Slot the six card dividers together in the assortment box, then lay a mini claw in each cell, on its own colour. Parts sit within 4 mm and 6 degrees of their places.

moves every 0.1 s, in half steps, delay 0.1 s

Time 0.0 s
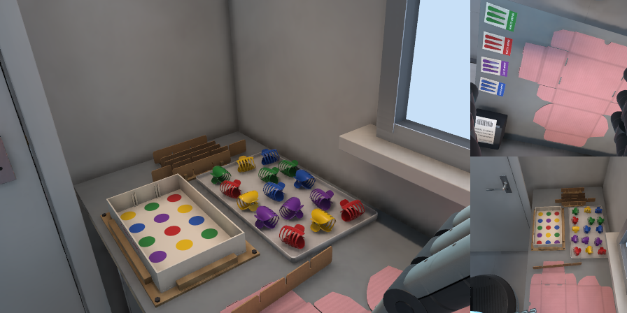C528 R538556279501600500431500572152t500408676i530590678m500590678r470590678e453414248

hold
Ri500503499r500503499
Ri500513494r500513494
Ri500520490r500520490
Ri500528483r500528483
Ri500522485r500522485
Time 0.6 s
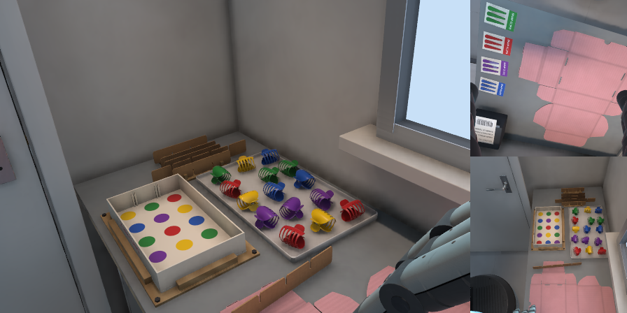C528 R538556279501600500431500572152t500408676i530606671m500590678r470606671e453414248

Ri500512491r500512491
Ri500506495r500506495
Ri500503497r500503497
hold
Ri500502498r500502498
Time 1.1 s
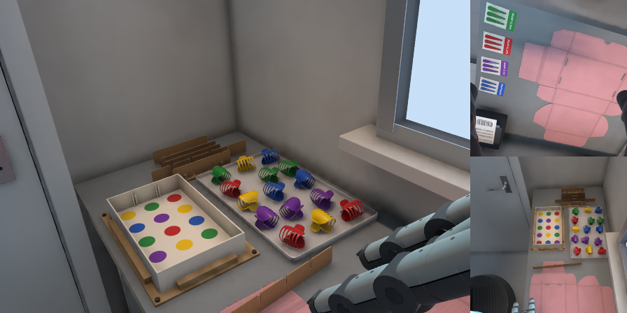C528 R538556279501600500431500572152t500407676i530623659m500590678r470623659e453414248

R500498500i500504496r500504496
Re491508500
Re487514502
Re485518501
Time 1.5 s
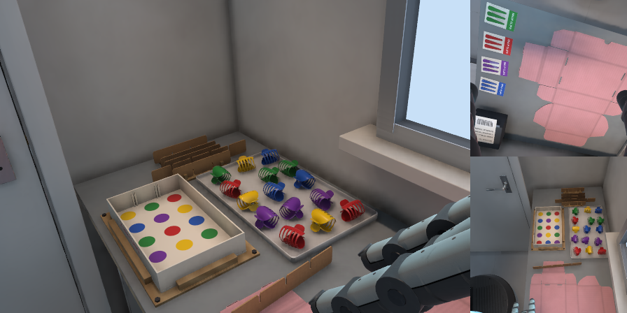C528 R538556279501600500431500572152t500407676i530622660m500590678r470622660e453414248

Re483516502
Re483522502
Re480526501
Re479528502
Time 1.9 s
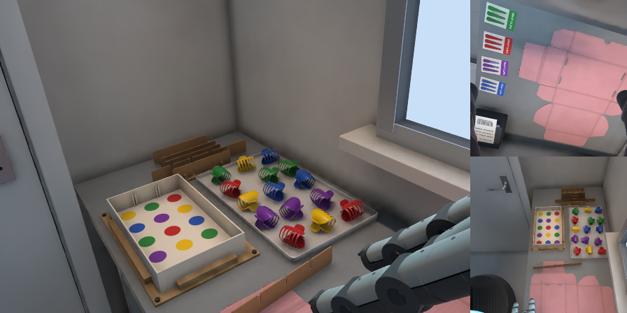C528 R538556279501600500431500572152t500407676i530622660m500590678r470622660e450418248

Re477530503
Re477532503
Re477534503
Re478534505
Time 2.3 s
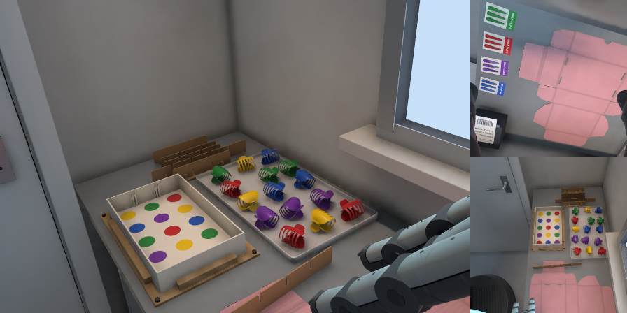C528 R538556279501600500431500572152t500407676i530622660m500590678r470622660e445425248

Re479534504
Re479534504
R502500499e480534505
Re482536505
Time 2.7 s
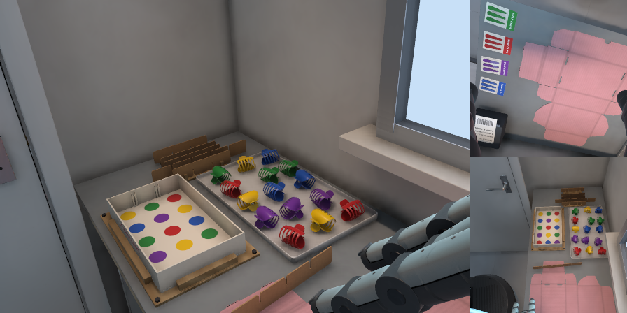C528 R538556279501600500431500572152t500407676i530622660m500590678r470622660e440431249

Re484534504
Re486530503
R500500500e487526502
R500502500e492522502
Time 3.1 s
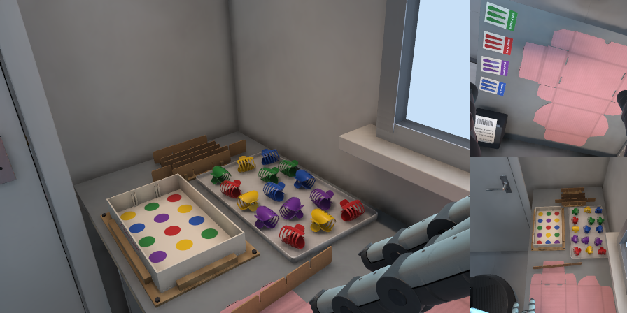C528 R538556279501600500430500572152t500407676i530622660m500590678r470622660e436438250

Re494518501
hold
hold
hold
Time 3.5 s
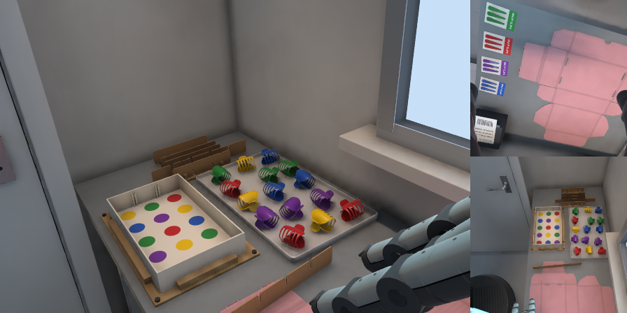C528 R538556279501600500431500572152t500407676i530622660m500590678r470622660e435442250

hold
hold
R499502512498512501500t500501500i500503497r500503497
R498504528499526503500t500504500m500496500
R496504549497546504500t500507500m500493500
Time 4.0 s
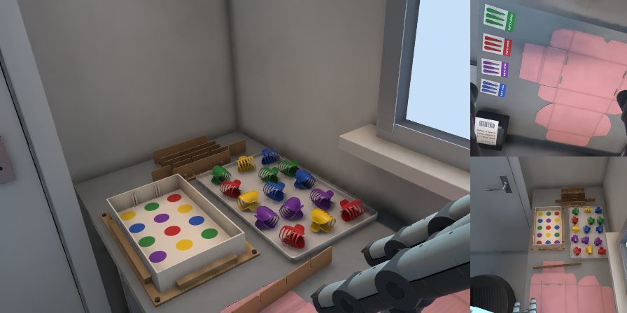C528 R538556280500600500435500576152t500408676i530621660m500590678r470621660e435442251

R493504562496560506500t500509500m500490500
R493506571496568506500t500510500m500490500
R494506572497572508500t500510499m500490499
R493506575499576507500t500508499m500490499
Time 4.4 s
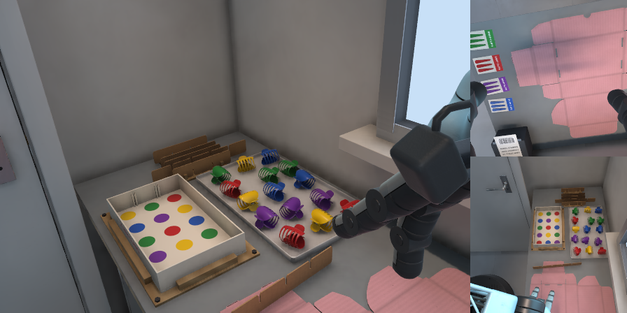C528 R537557293496600499473500596135t500419676i530621660m500577679r470621660e439443256

R492506578502578508500t500507499m500490499
R490506579502578508500t500506500m500489500
R490506579502580508500t500507500m500489500
R490506583504582507500t500508500m500489500e510512524
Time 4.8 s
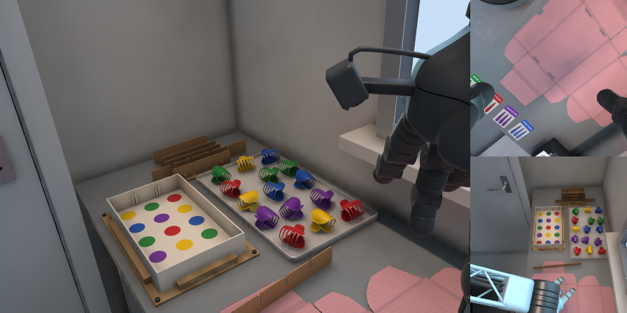C528 R535558309490599503529499596114t500427676i530621660m500564678r470621660e444445262

R490508583507584505500t500508500m500489500
R490506581507584505500t500509500m500488500
R490504581509584504500t500509500m500488500
R489506584508582503500t500509500m500488500
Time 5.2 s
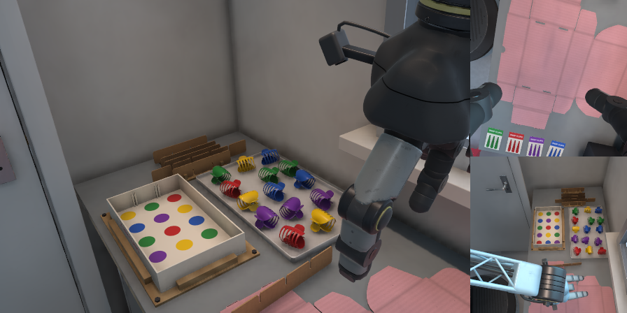C528 R533560327491599513578499562091t500436676i530621660m500551678r470621660e445447268

R490508579510580502500t500509500m500488500
R489506575509576500500t500509500m500488500
R490506572508574498500t500509500m500488500
R489504571508570498500t500510500m500489500
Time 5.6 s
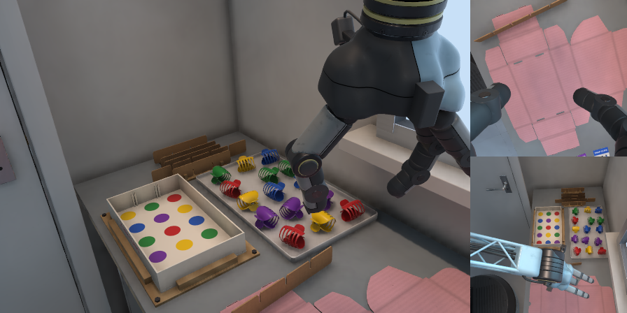C528 R531561344500598522599498510067t500446676i530621660m500537678r470621660e441446274

R489504566507566496500t500511500m500489500
R491504563507564496500t500512500m500489500
R490506561506562495500t500512500m500489500
R492506560504558496500t500512500m500489500
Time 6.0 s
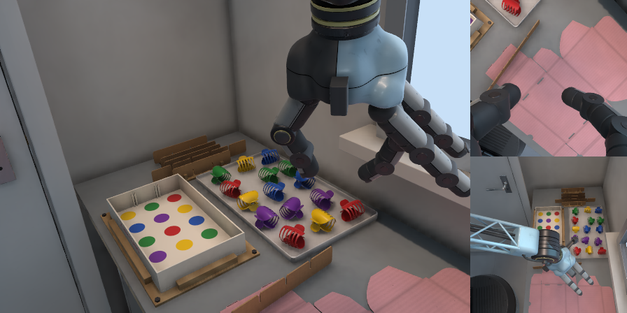C528 R529562357512596524593498462042t500458676i530621660m500523678r470621660e436445280

R492504555504554496500t500512500m500495500
R492504555504554494500t500512500m500496500
R491504554504554494500t500512500
R492504555504552494500t500513500
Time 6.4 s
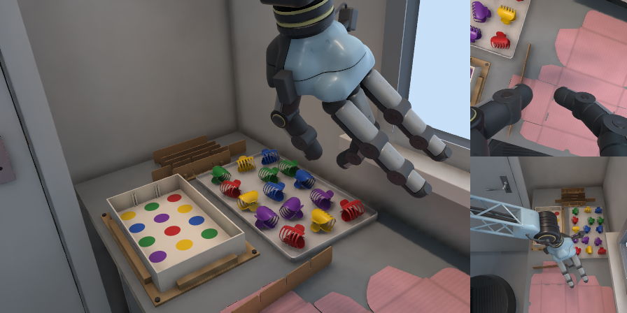C528 R527563369524595520571497429021t500471676i530621660m500516678r470621660e432445289

R493504553501552493500t500502499m500496499
R493504553501552493500t500508496i500501499m500485494r500501499
R492504551501548493500t500503500i500504497m500500501r500504497e488516556
R497504542502540495500t500502500m500499500e492516547
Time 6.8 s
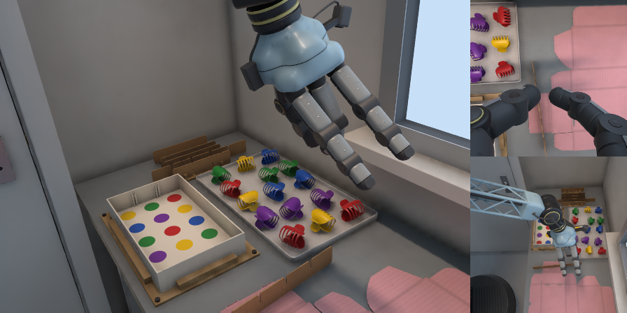C528 R526564380534594511540496408004t500480674i530620661m500507675r470620661e428447301

R498500528500528496500t500508498i500501499m500492496r500501499
Rt500500501i500502498m500505501r500502498
Rt500501501
R501500497502500499500
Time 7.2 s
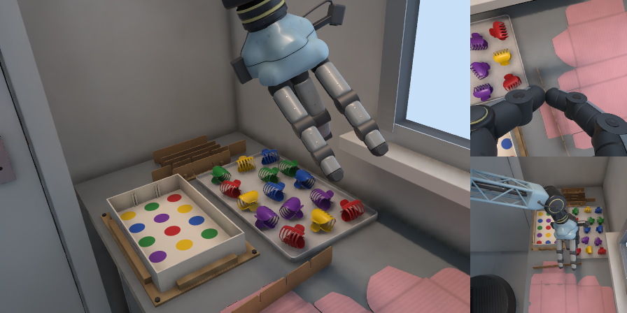C528 R525564385537593505524496403001t500484675i530623658m500508676r470623658e426450308

hold
hold
B503500503
B513500512
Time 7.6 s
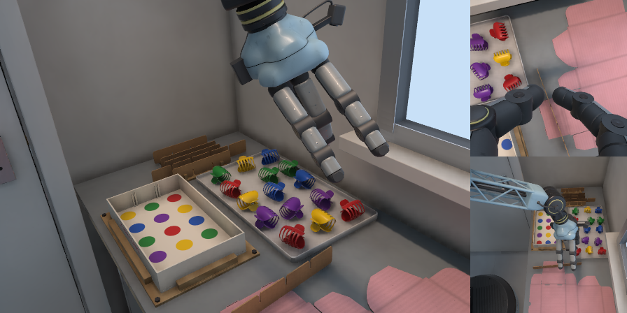C528 R525564385537593506524496403008t500483676i530625657m500514678r470625657e426450308

B527501527
R501504506 B542502541
R498504505498500501500 B553502550
R499500503 B559503555
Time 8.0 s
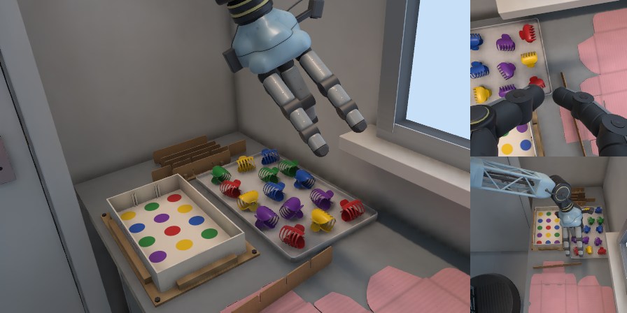C528 R521564407537593509533497406008t500483676i530625657m500515678r470625657e429450318

R501500502 B560503559
B557503556
B550502547
B538501536
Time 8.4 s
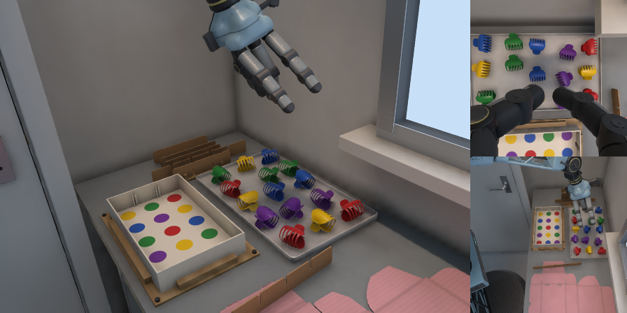C528 R510564446534593514548496412008t500483676i530625657m500515678r470625657e433450344

R500498496 B523501522
hold
R504498494
hold
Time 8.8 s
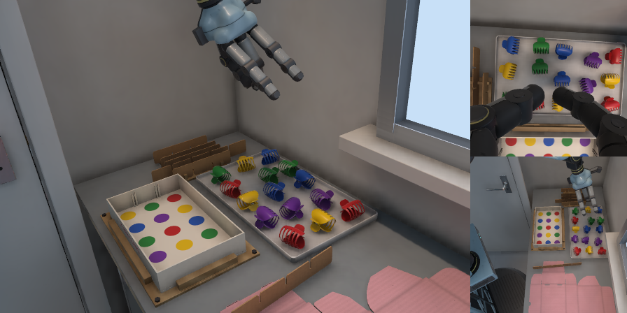C528 R505564458534593516552496415008t500483676i530625657m500515678r470625657e433450355

hold
R498500501
hold
hold
